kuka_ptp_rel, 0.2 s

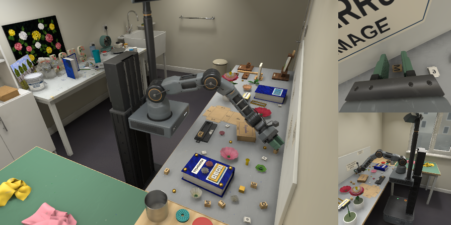R joints -14 69 71 -115 34 -41, 746 69 859, 81 -32 -49, -36 -93 0, 32. Torso joints 541. Base. Camera 653 -1017 1677, -39 76 -53, 90 43 -5

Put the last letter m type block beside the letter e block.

PTP_REL {A1 -0.04, A2 0.92, A3 -0.84, A4 0.52, A5 0.34, A6 -0.20}
